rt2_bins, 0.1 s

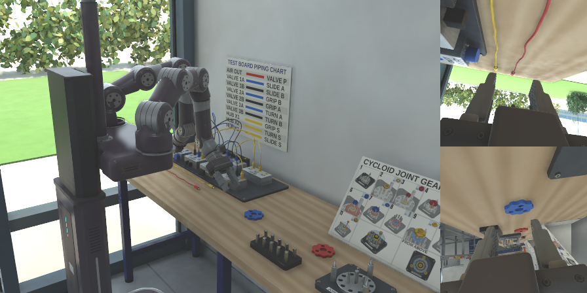R 395 -171 830, 7 -73 -68, 100 10 0, 49. L 400 333 833, -1 74 -67, -100 -2 0, 50. Base. Camera -572 -1418 1517, 56 77 -31, 81 -59 1

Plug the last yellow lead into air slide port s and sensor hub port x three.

0 128 128 128 128 128 128 121 128 128 128 129 128 127 120 128 128 128
